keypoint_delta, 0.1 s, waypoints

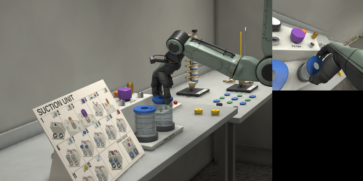R 86 419 1747, -1 100 1, -31 -1 95, 76, tips 20 7 149, 31 102 150, 8 102 150, -13 51 67. Base. Camera 568, -1 22 98, 100 4 0

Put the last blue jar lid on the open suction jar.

R500514500496501513504501487t502532497i499484499m499483497r500500500 B499500500
